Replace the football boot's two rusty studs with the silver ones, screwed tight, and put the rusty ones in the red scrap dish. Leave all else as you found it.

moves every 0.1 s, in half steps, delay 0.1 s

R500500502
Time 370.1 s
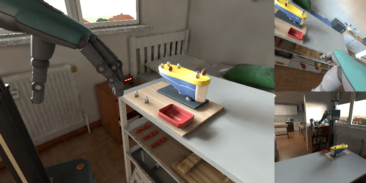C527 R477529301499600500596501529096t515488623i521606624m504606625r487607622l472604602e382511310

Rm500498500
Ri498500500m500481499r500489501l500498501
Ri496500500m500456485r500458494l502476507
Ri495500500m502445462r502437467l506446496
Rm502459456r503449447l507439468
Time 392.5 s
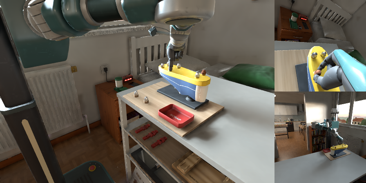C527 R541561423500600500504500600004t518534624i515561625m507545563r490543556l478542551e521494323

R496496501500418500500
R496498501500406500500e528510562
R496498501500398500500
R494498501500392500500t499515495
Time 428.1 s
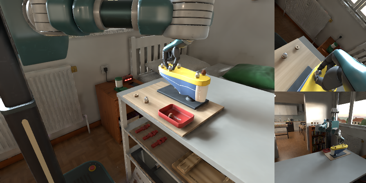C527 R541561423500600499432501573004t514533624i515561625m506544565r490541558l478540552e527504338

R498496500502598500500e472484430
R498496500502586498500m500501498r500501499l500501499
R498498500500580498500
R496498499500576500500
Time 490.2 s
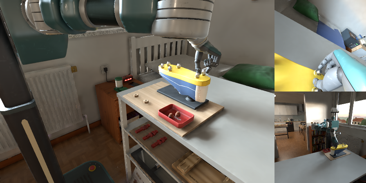C527 R573561405500600498591500541015t515525625i515568625m507544572r490541565l478539558e519501319

R500498500504428501500m500500501r500499501l501500501
R500498500504432501500m500500501
R502498500502432500500
R500496502500432500500
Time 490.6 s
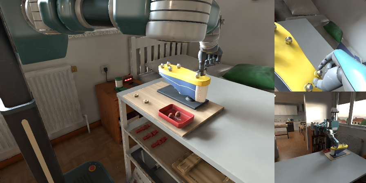C527 R573561405500600499556501583015t515525625i515568625m506543574r490540566l479539559e517502316

R500496502500430500500
R498498502500420498500e525496541
R498500502500406498500
R497496504500398500500
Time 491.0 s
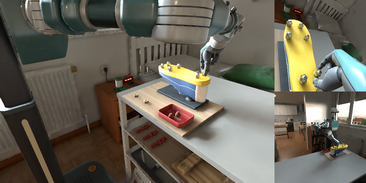C527 R573561405500600499504501600015t515525625i515568625m506543574r490540566l479539559e521502322

R495500503500394502500e543512605
R496500501500392500500
R496498501500390500500t500501500i500499500e531500627
R494498501498408500500t500506500i500494500
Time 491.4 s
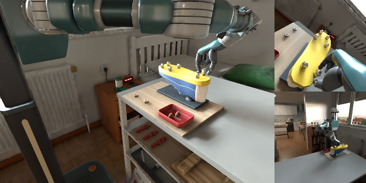C527 R573561406501600500432500574015t515525625i515568625m506543574r490540566l479539559e528504342

R494496501498438500500i501489500
R494498497498466500500t500506500i500494500
R496500497498486500500t500505500i501494500
Rt501505498i501495498
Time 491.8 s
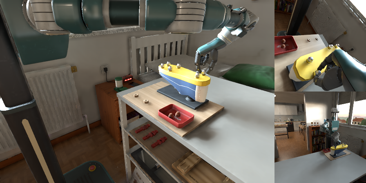C527 R573561406500600501405500532007t515530625i515561626m506543574r490540566l479539559e531504357

R496500499t501510497i502488496m500500497r500500497l500500498
Rt502516494i503483493
Rm500500497r500500497l500500497
R496498497500510500500t502517495i503483494m500500497r500500497
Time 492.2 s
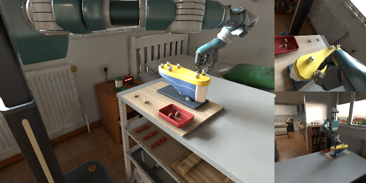C527 R573561406500600500405500530005t515532624i516560625m506544572r490540564l479539558e531504358

R496498497500550500500m500500497r500500497l501501498e494496450
R496498497500592500500t502516495m500500497r500500497l501501498
R496498497500610500500m500500497r500500497l500501498
R496498497500612500500e469492387
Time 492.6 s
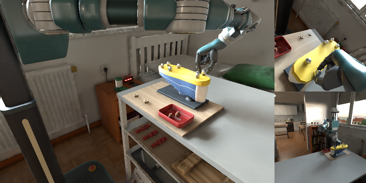C527 R573561406500600500421500562004t514533624i517560625m506544569r490540561l479540555e530503347

R496498497500610500500t505516495i502482493m500500497r500501497l500500498
R496496497502606500500
R496496499502596498500i502483494m500500497l500501498
R494498499500584498500
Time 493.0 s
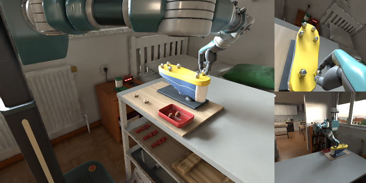C527 R573561406500600499491501600004t513533624i516560625m506544566r490541558l479541553e522501325

R494498499500578500500m500501498r499501499
R494498499502574500500e484486477
R492498501502572500500
R492498501500572500500r500502499l500500499
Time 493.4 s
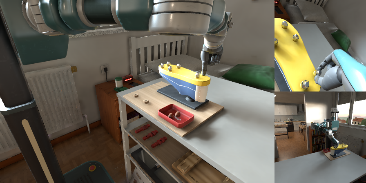C527 R573561405500600499548501587004t514533624i515560626m506545563r490542557l478542552e518499317

R492498501498578500500
R494498501498584500500
R493500503500590500500
R493500503500600500500
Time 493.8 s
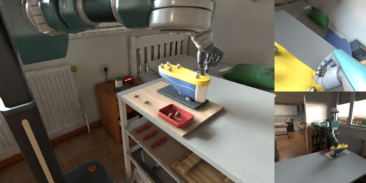C527 R573561405499600500589501546004t514534624i515561626m506545563r490543556l478542551e519498318

R494500501498610500500
R494500501496612499500e539496590
R495500503498612500500
R496498501498612500500
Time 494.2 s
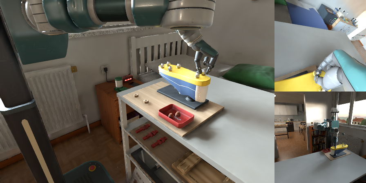C527 R573561405500600501595500470004t515534624i515561626m506545563r490543556l478542551e526498333

R496498501498612502500e522510597
R495500503498612502500
R495500503498600500500t502509498i502490497
R496498501498570500500t500501500i500499500
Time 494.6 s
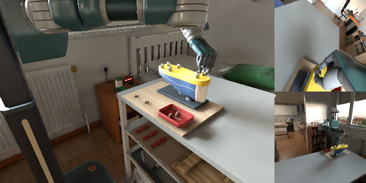C527 R573561405500600500542500409004t515533624i515560626m506545563r490543556l478542551e531500353

R496498501500534500500t500499500i500501500
R496500501500496500500t500499500i499502500
R496500499500456500500t501498500i500502500
R498498500500420500500t501498500i500502500
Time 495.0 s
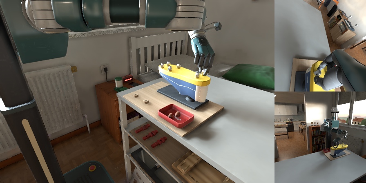C527 R572561406500600500515500401007t515531625i515562626m506545563r490543556l478542551e531502358

R498498500500400500500t501494500i500506500m500500502r500499502l500499501
R496498499500394500500i500505499m500500504r500498506l501498506
R496498499500392498500t500497500m500499504r500499504l500499504
R498498502502392498500m500499507r500497504l501499503
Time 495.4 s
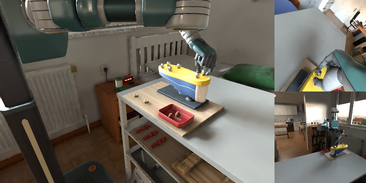C527 R573561405500600499574500433015t516526625i515567626m506545565r490542558l478540552e529500344

R498498502502392500500m500500504r500498504l500500502
R498498500502392500500m500501504
R498498500502398498500m500500502
R498496502502408498500m500500502r500500502l501500502
